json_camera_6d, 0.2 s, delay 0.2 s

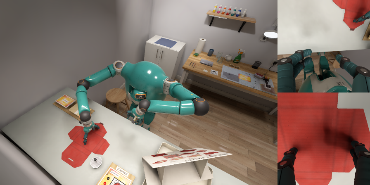R -365 327 1029, -7 73 68, 39 -60 69, 126, tips 0 -75 145, 12 75 146, -12 74 146. L -43 195 973, -33 50 80, -82 -57 2, 59, tips 0 38 145, 12 -38 147, -12 -37 147. Base. Camera 981, 7 -73 -68
{"right": {"position": [-0.365, 0.327, 1.029], "rotation": [-0.917, -0.311, 0.249, 0.393, -0.603, 0.694], "gripper": 0.126, "thumb": [0.000, -0.075, 0.145], "index": [0.012, 0.075, 0.146], "middle": [-0.012, 0.074, 0.146]}, "left": {"position": [-0.043, 0.195, 0.973], "rotation": [-0.469, 0.647, -0.601, -0.819, -0.573, 0.024], "gripper": 0.059, "thumb": [0.000, 0.038, 0.145], "index": [0.012, -0.038, 0.147], "middle": [-0.012, -0.037, 0.147]}, "base": [0.000, 0.000, 0.000]}

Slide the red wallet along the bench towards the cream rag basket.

{"right": {"position": [-0.309, 0.324, 1.044], "rotation": [-0.785, -0.453, 0.423, 0.616, -0.503, 0.606], "gripper": 0.126, "thumb": [0.000, -0.075, 0.146], "index": [0.012, 0.072, 0.147], "middle": [-0.012, 0.074, 0.147]}, "left": {"position": [-0.043, 0.195, 0.973], "rotation": [-0.469, 0.647, -0.601, -0.820, -0.573, 0.024], "gripper": 0.059, "thumb": [0.000, 0.039, 0.145], "index": [0.012, -0.038, 0.147], "middle": [-0.012, -0.037, 0.147]}, "base": [0.000, 0.000, 0.000]}
